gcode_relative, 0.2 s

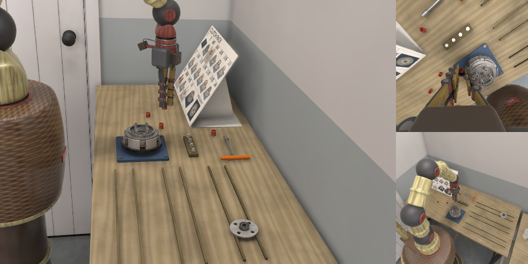R 503 111 974, 1 0 -100, -47 -88 0, 15. Base. Camera 469 -1273 1544, 10 89 -44, 100 -8 6

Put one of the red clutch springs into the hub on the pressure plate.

G91 G1 X-30.8 Y-14.0 Z-8.7 A0.3 B-0.1 C-6.1 S11.0
